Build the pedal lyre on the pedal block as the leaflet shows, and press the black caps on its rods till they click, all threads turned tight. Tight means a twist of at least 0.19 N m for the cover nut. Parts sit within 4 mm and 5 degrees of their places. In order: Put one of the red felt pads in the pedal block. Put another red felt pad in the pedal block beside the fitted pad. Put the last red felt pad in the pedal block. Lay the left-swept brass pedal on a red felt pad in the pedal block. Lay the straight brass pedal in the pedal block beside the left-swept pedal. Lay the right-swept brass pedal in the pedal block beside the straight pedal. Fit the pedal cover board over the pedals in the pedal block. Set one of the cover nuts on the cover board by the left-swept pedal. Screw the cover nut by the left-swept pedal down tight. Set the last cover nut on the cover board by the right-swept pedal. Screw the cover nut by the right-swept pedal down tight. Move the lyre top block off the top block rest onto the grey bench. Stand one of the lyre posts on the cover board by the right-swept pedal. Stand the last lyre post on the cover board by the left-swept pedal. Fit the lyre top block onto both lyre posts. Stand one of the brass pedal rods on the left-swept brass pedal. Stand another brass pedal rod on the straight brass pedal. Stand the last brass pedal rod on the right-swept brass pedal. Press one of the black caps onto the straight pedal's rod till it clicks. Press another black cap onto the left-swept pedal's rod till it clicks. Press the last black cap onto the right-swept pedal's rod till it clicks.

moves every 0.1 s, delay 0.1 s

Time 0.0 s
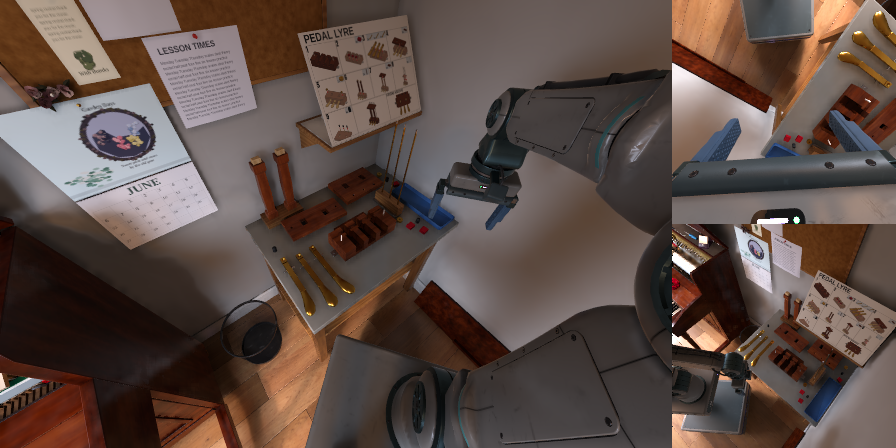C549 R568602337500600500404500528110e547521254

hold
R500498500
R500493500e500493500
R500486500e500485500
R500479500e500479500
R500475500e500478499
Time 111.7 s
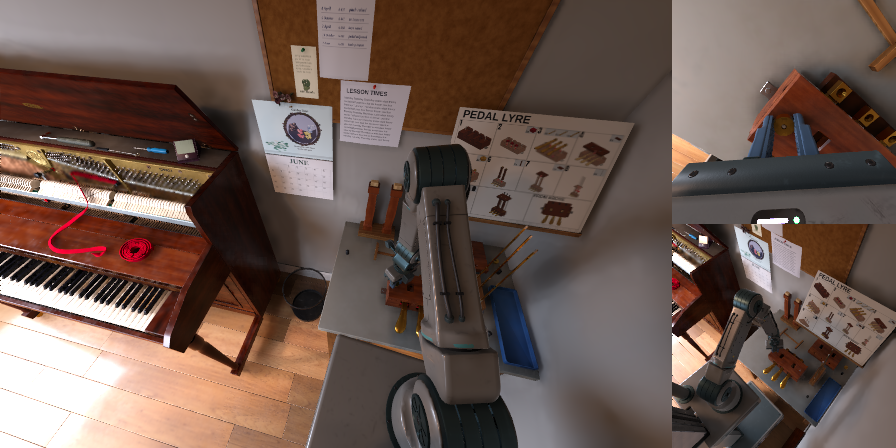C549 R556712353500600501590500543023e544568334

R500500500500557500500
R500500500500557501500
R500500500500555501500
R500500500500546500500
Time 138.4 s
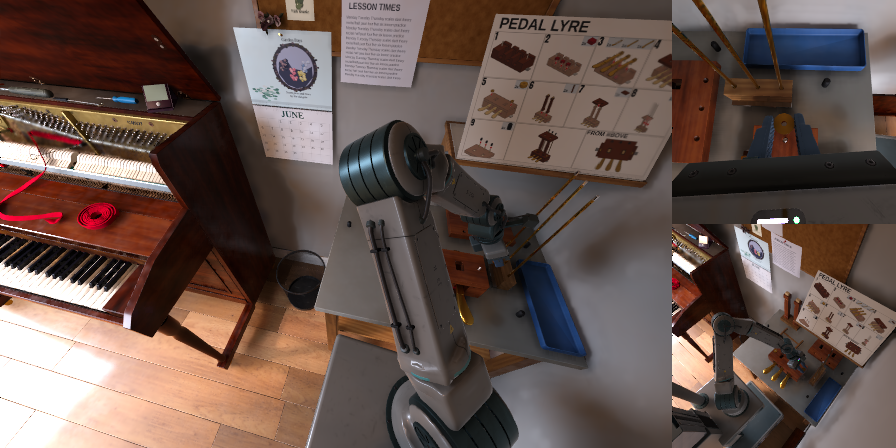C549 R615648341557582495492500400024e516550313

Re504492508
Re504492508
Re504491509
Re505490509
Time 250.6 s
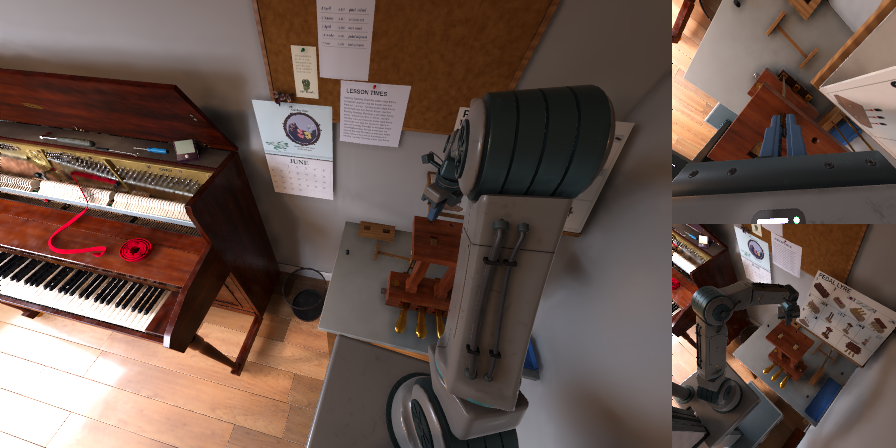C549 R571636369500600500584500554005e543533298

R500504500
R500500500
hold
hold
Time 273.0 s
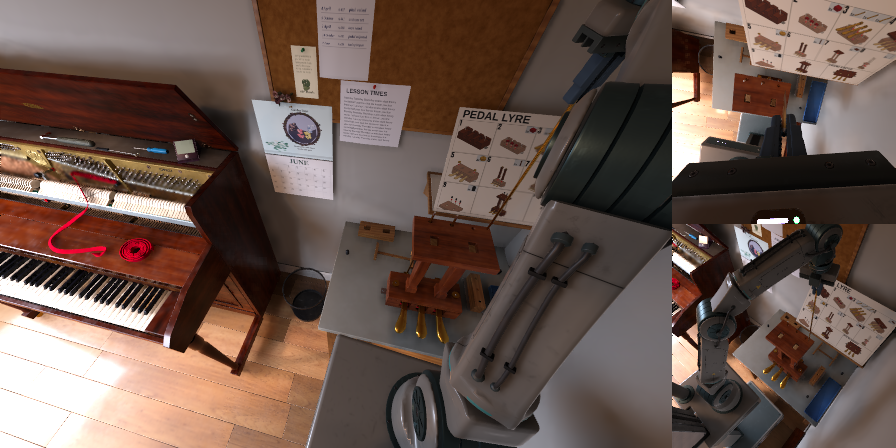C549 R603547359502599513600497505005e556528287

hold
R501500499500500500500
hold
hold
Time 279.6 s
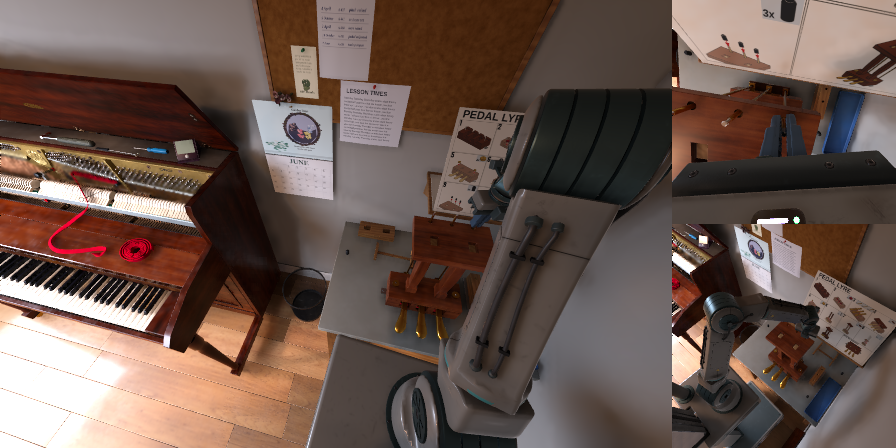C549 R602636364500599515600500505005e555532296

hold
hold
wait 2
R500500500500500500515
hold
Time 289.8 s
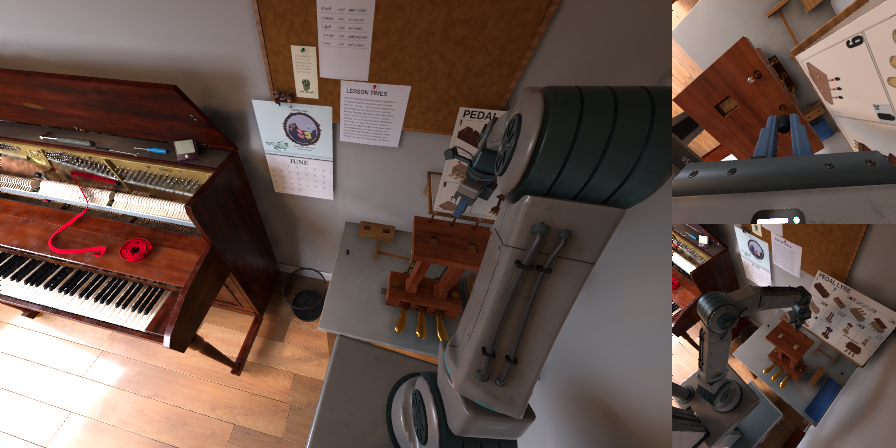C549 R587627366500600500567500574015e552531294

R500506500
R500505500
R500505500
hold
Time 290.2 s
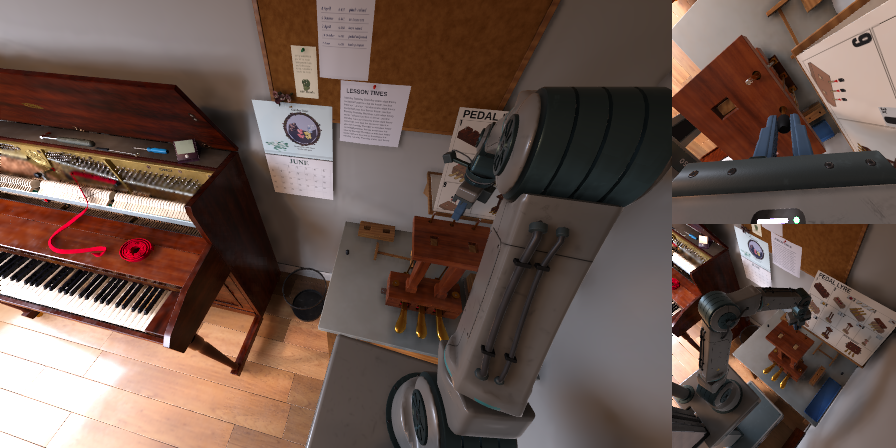C549 R587630366500600500567500574015e552532295

hold
hold
R500506500
R500510500
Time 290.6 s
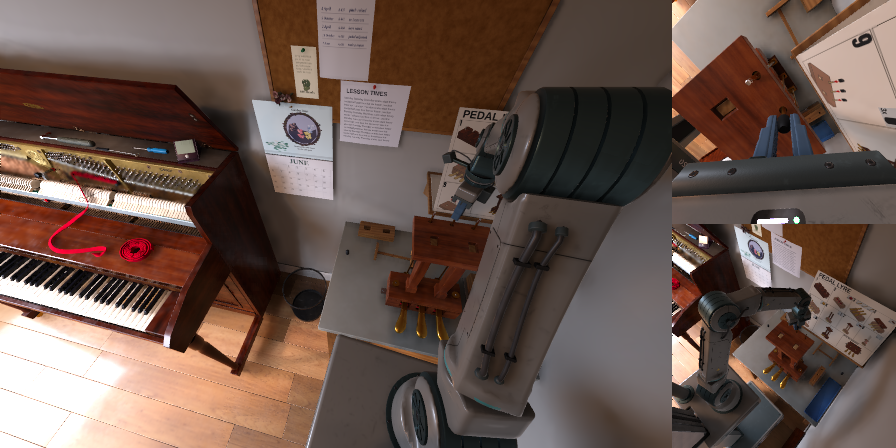C549 R587630366500600500567500574015e552532295

R500512499
R500513499
R500514499
R500517500
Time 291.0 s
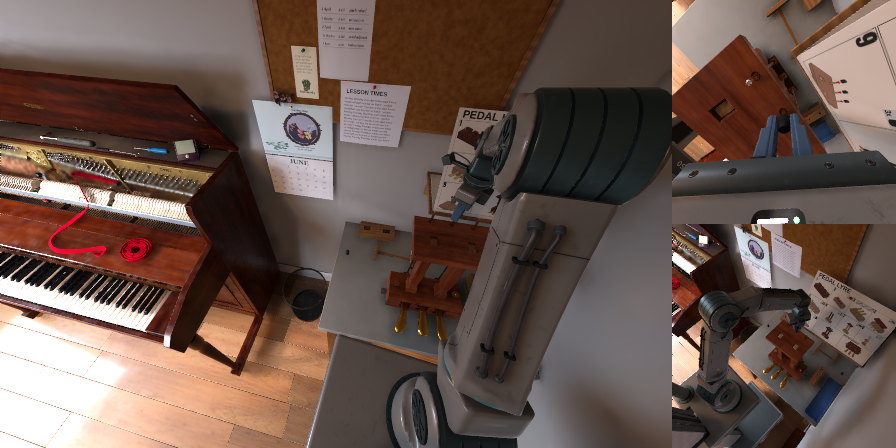C549 R587631367500600501567499574015e552532296

hold
hold
hold
hold
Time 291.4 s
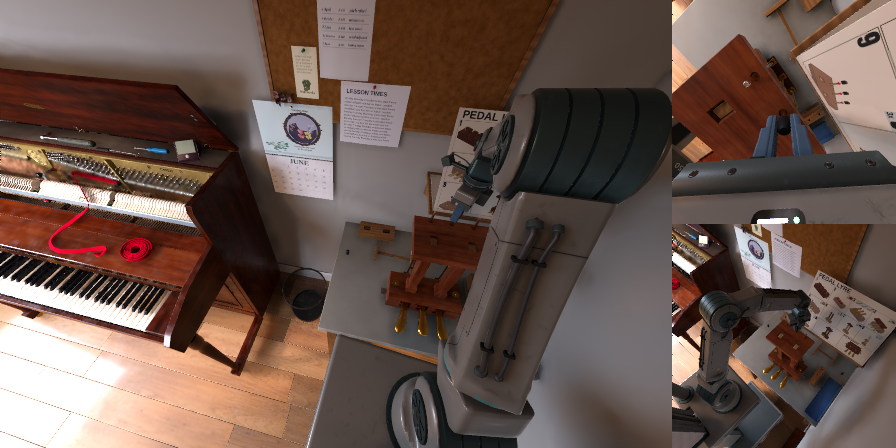C549 R587632367500600501567499574015e552532297

R500508499
R500503499
R500499500
R500495500500500500513
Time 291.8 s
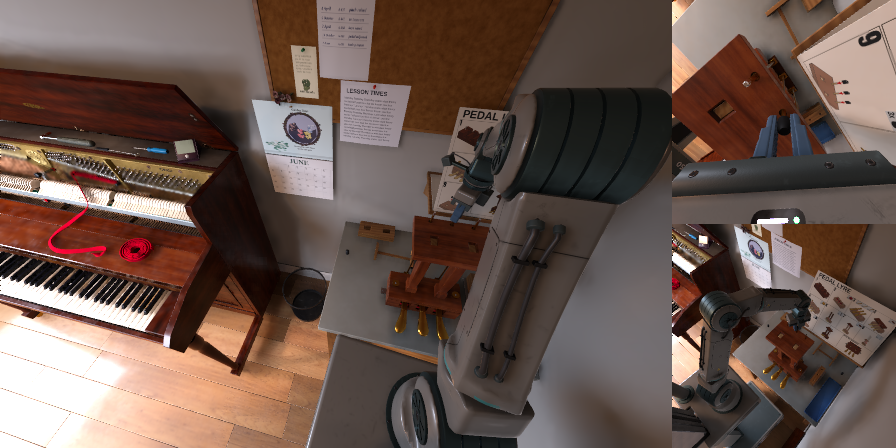C549 R587632366500600500567500574015e552532296

R500495499
hold
hold
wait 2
R500491500
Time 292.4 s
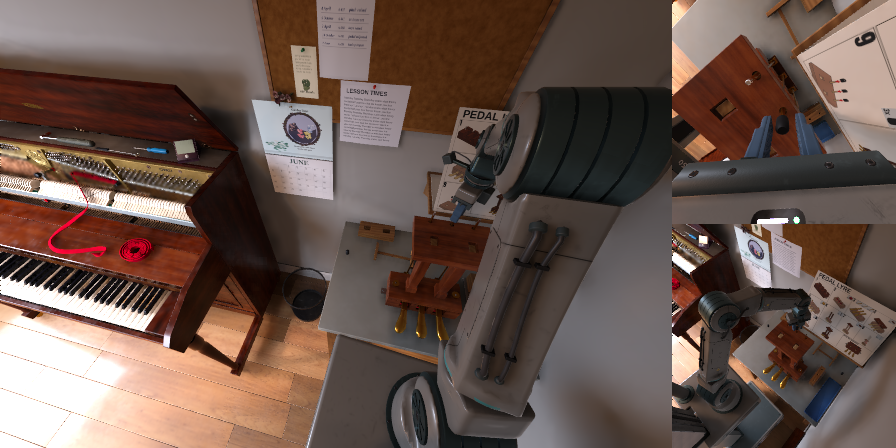C549 R587631366500600500567500574028e552532295

R499482501
R495475504
R488476508
R474488517
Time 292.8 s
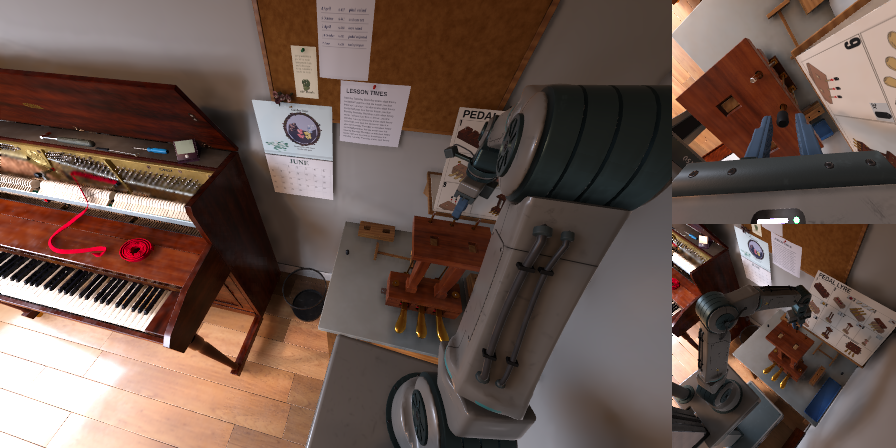C549 R586625367500600500567500574028e551531293

R461502525500500500503
R455516528
R457524527500501500500
R461531523
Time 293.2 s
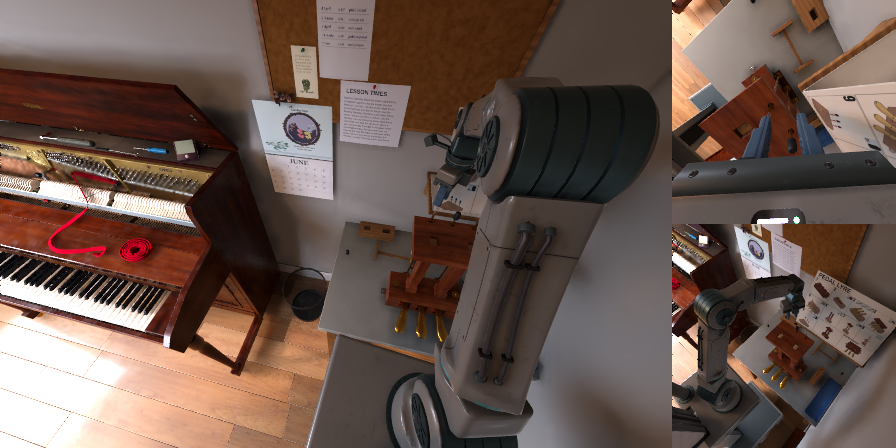C549 R572624375500600500567500574031e547532297

R464536520
R467541517
R470544515500500500503
R473547512
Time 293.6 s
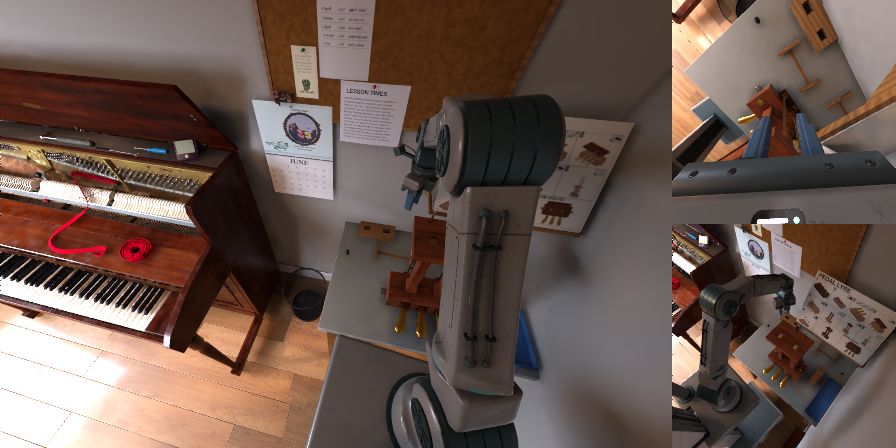C549 R555640384500600500568500573032e540541309

R474549511
R475549509
R475549509500500500500
R475549509
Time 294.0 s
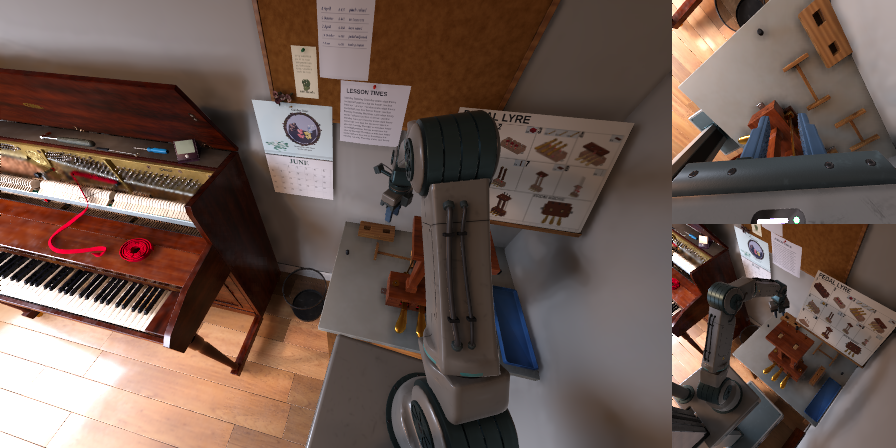C549 R546658388500600500568500573034e536548317

R475549510500499499503
R474548510
R474548510
R473547511
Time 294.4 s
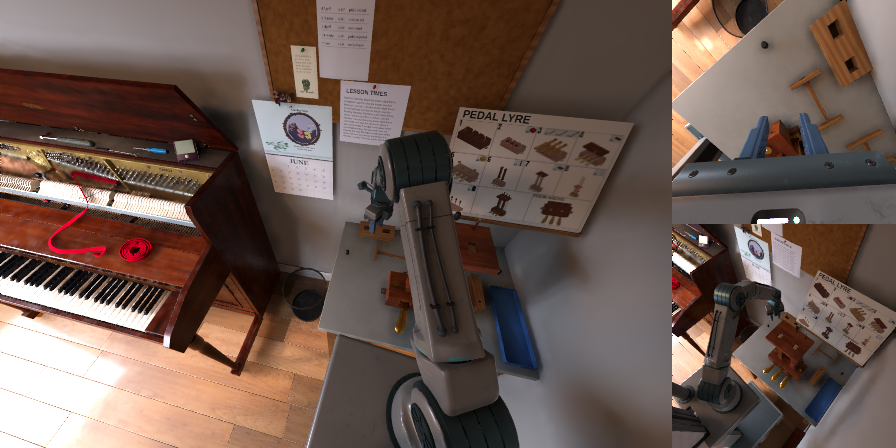C549 R534681392501600499568500574037e528564329

R472547511e489537519
R471547511e489539517
R473547512501500501500e486541515
R473545511e484542513
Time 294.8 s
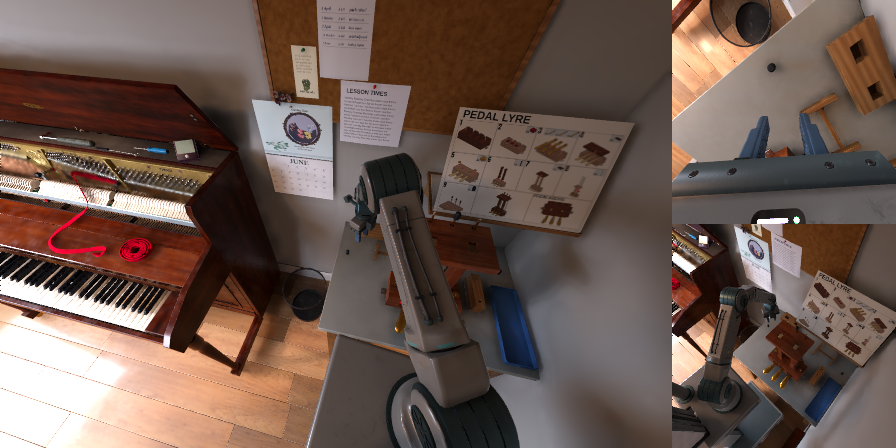C549 R523698396501600499568500574037e524576335

R476542510e487541511
R482534507
R490524505501500500500
R496511502
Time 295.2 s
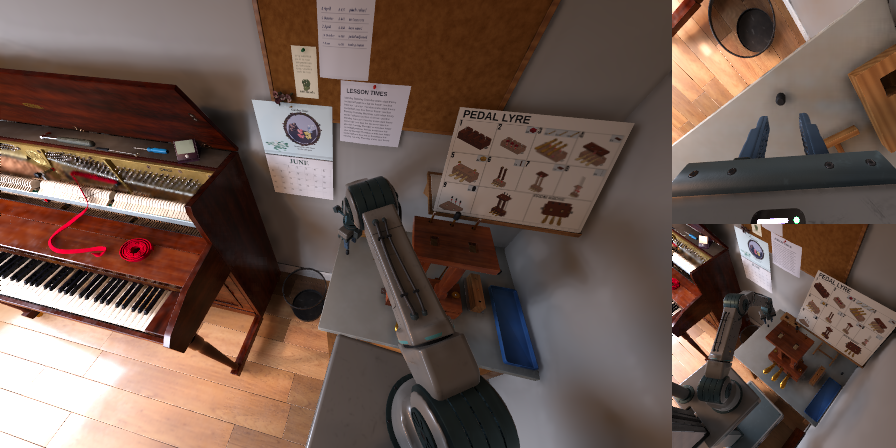C549 R514715400500600499568501574037e519593339

hold
hold
hold
hold
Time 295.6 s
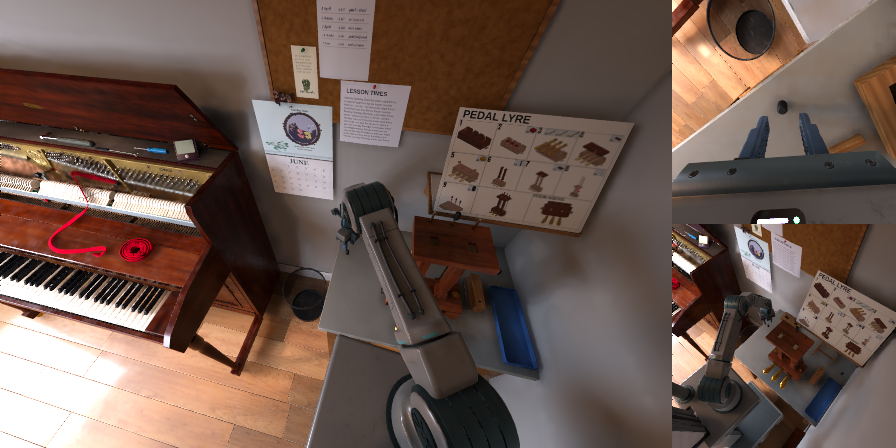C549 R512718401500600500568500574037e518596340

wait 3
R500508500
R499518500
R498525499
R499525499
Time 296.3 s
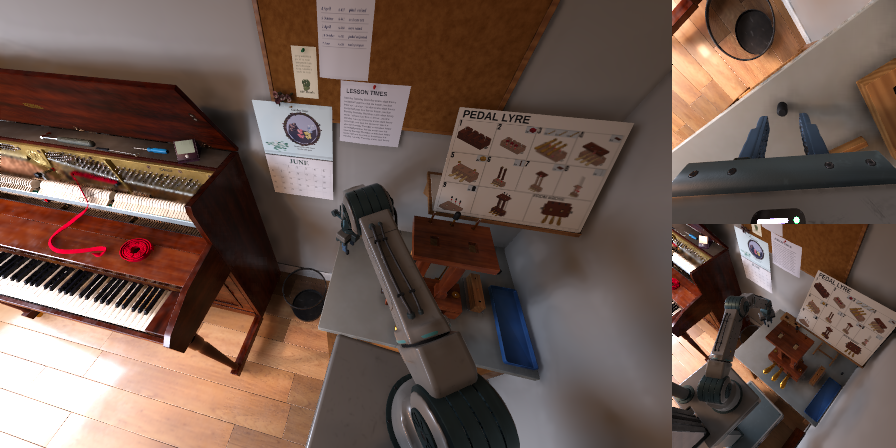C549 R512723401500600500568500574037e518601341

R499520499
R500514500
R500508500
hold
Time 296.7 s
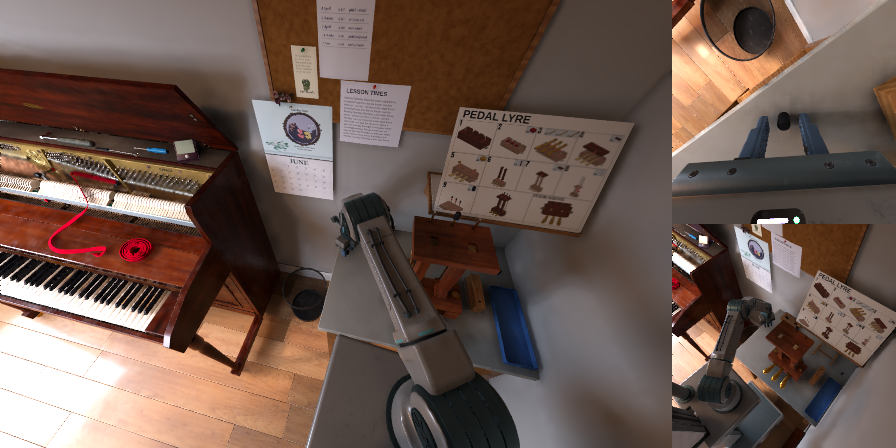C549 R512730400500600500568500574037e518606342

R500500500
hold
R500500500500500500463
hold
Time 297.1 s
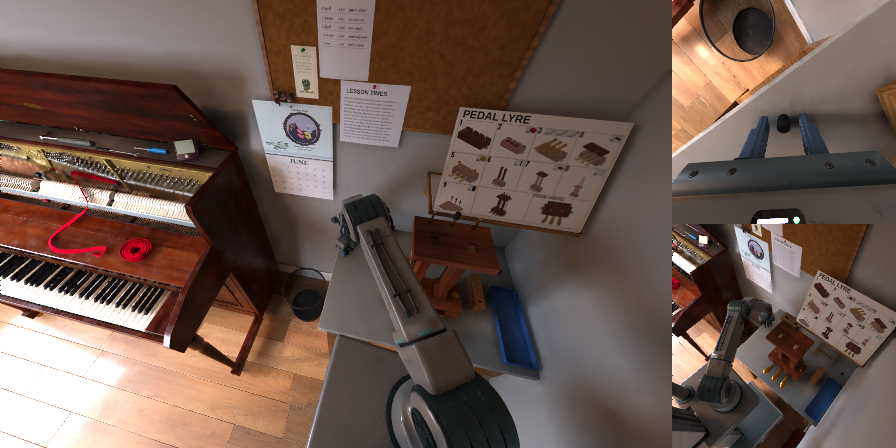C549 R512731400500600500568500574037e518606342

hold
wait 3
R500491500
R501480499
R505467497
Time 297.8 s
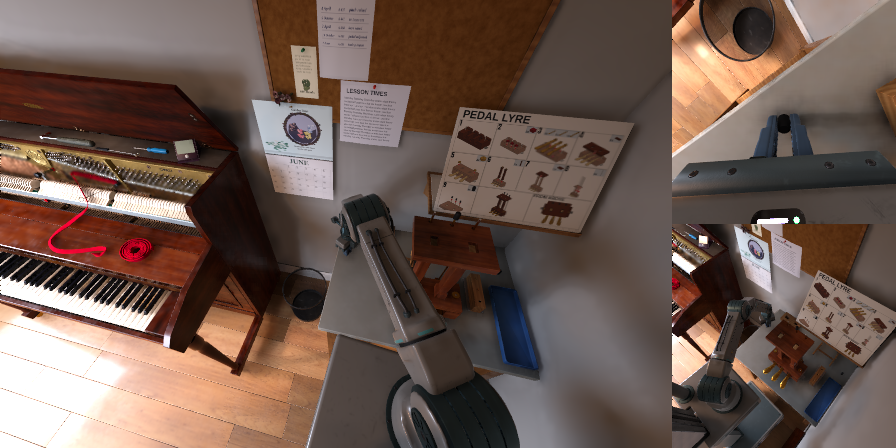C549 R512730400500600500568500574014e518605341

R511460494
R518454491
R523452488499500500500
R525451486
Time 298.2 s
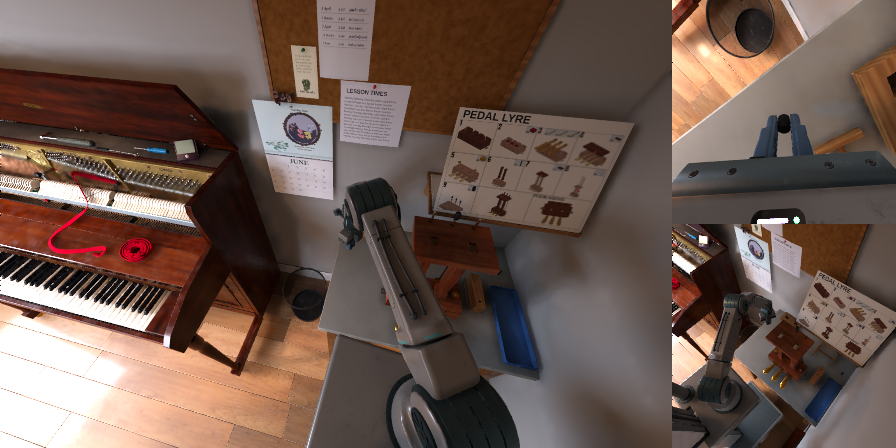C549 R516714398500600501568500574014e519590339

R525451485
R525451485
R526450485e518457480
R525450486
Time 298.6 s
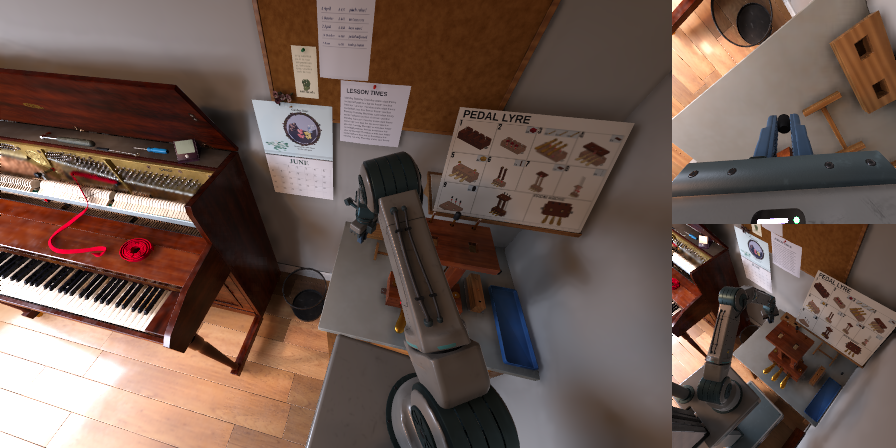C549 R526694393500600500568500574014e525571332

R524450487
R523450487
R523450487
R523449487
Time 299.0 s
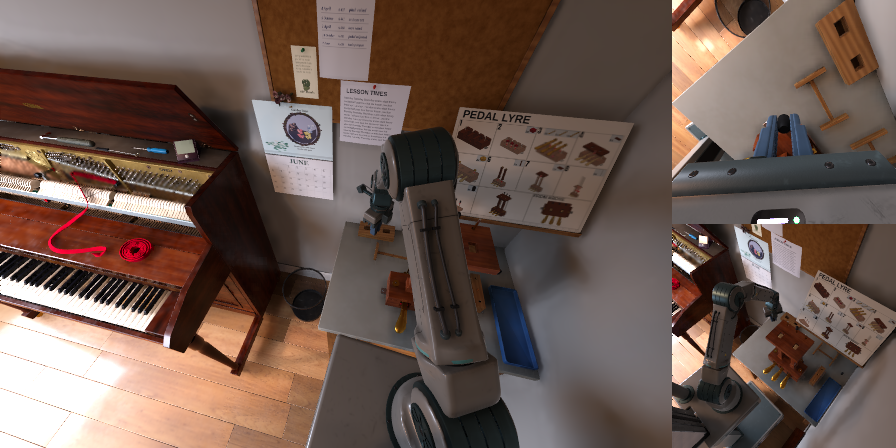C549 R536673387500600500567500574014e532555323

R522449487
R522449487
R522450487
R524451487
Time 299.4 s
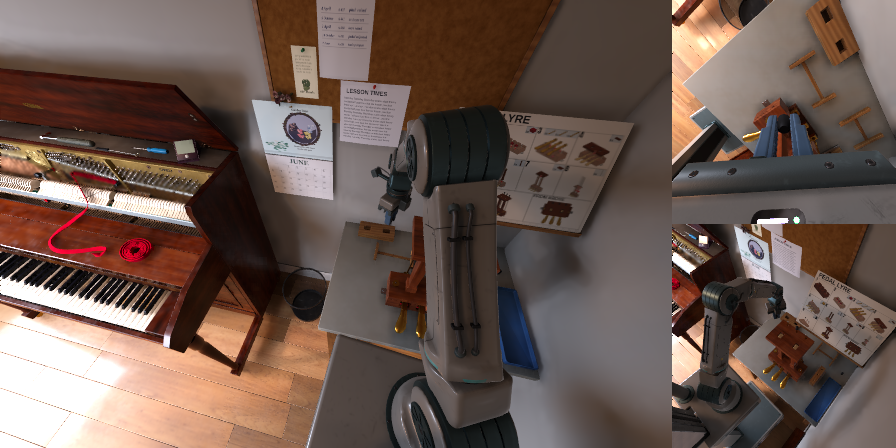C549 R546652382500600500568500574014e536542311

R526452486
R529454484
R533458482
R537467480500500500500
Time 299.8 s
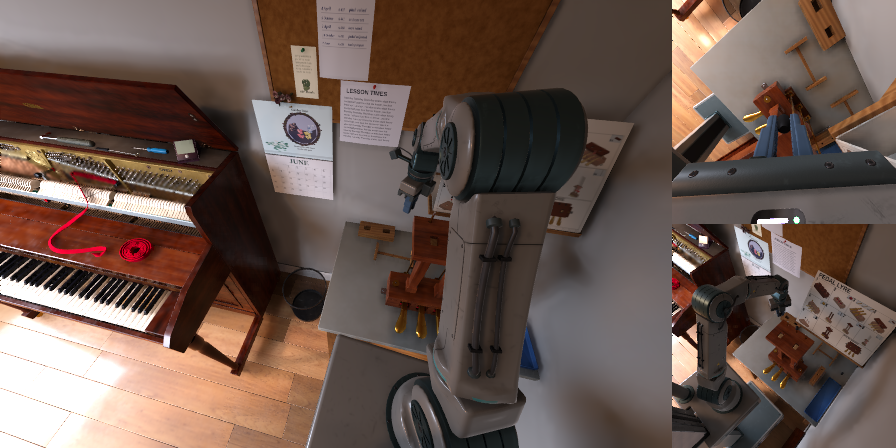C549 R556632376500600500567500574014e541534299

R539478479
R532492483
R521503489
R509505496
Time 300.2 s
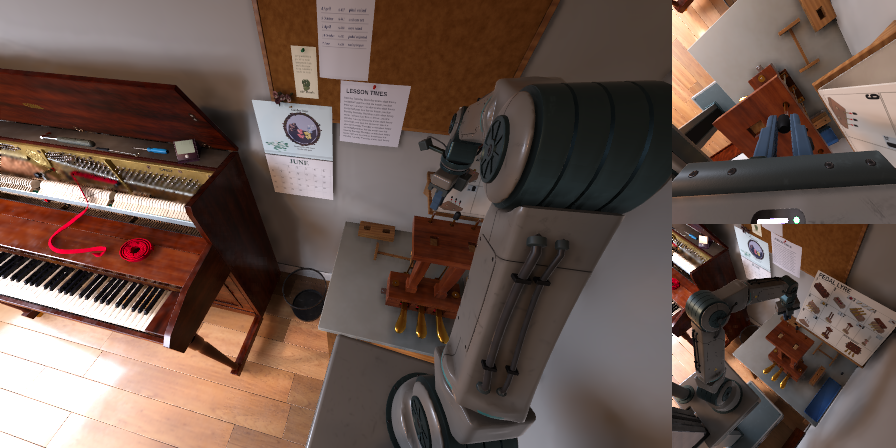C549 R571622368500600500567500574014e546529291

R503502499
hold
hold
hold
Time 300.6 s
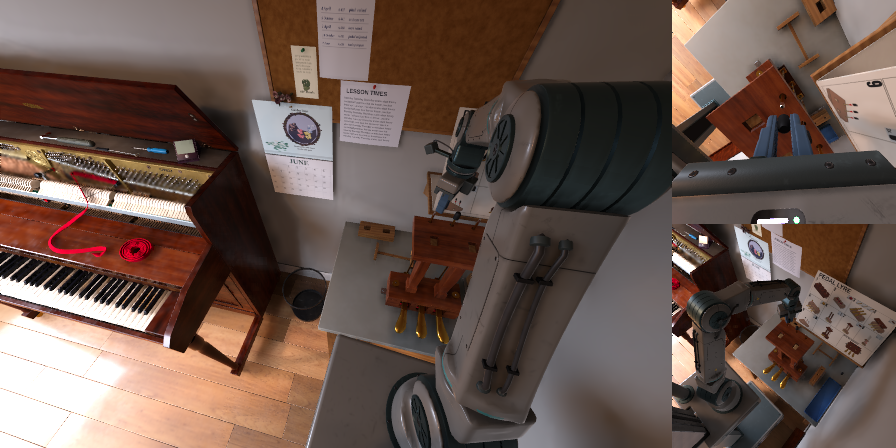C549 R574624367500600500567500574014e547529291

hold
R499501500
R498503502
R497504503
R497504503
R497503503
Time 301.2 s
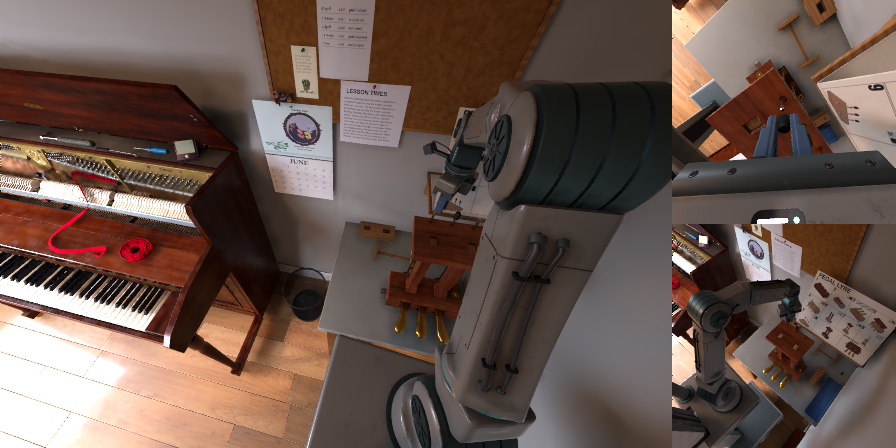C549 R573625368500600500567500574014e547530292

R496503502
R497504502
R498505501
R499506501
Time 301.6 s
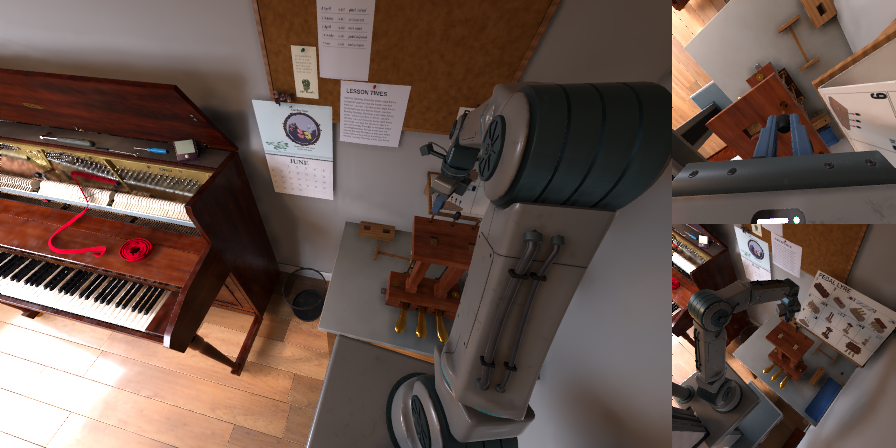C549 R572626369500600500567500574014e546530293

R500506500
R500506500
R500506500
R500506500
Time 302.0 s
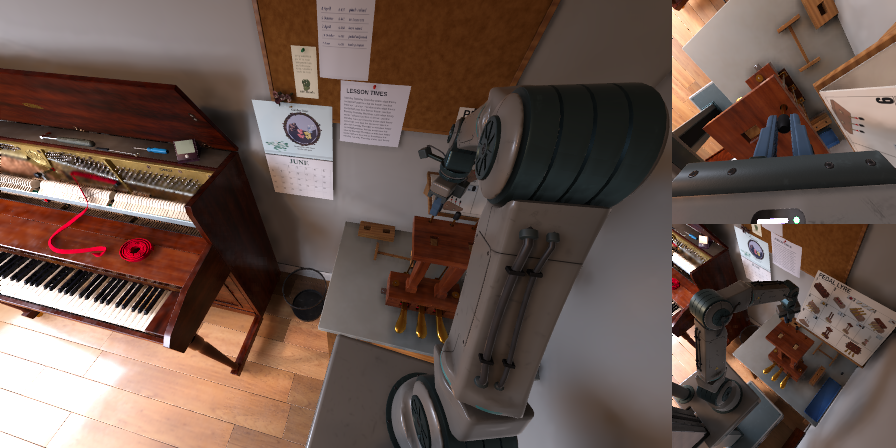C549 R571629369500600500567500574014e546531294

R500505500
R500503500
hold
R500503500
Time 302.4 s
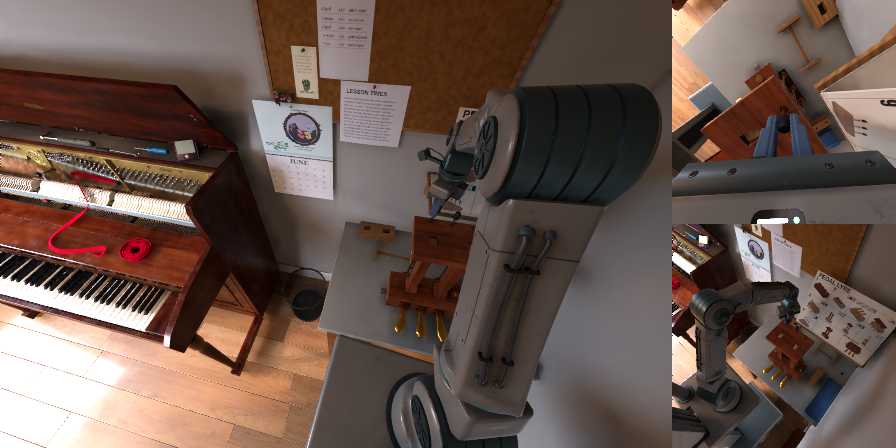C549 R571630369500600500567500574014e546531295

hold
hold
R500503500
R500505500
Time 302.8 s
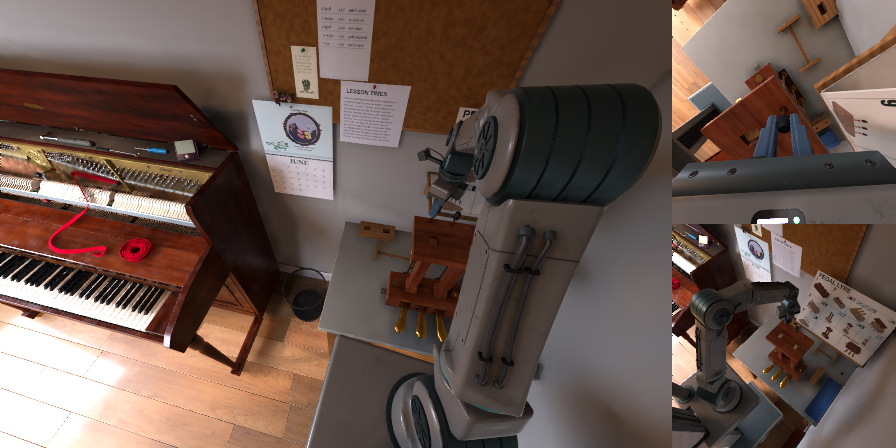C549 R571630369500600500567500574014e546531295

R500508500
R500510500
R500512500
R500514499
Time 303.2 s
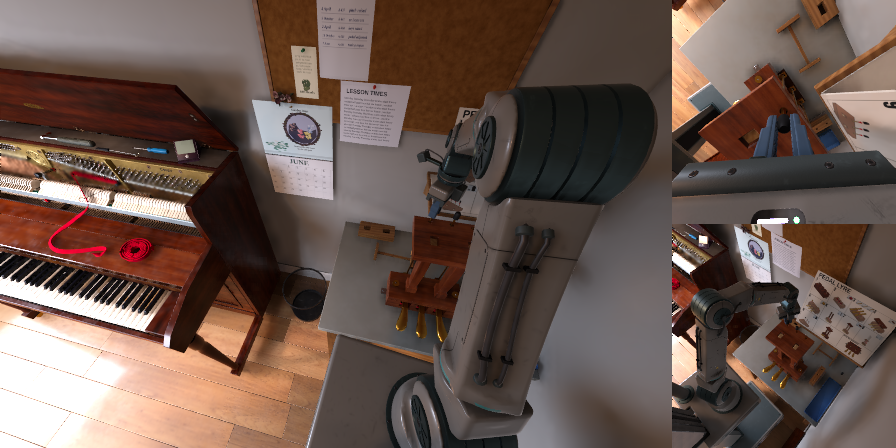C549 R571631369500600501567499574014e546531295

R500517499
R500517500
hold
hold
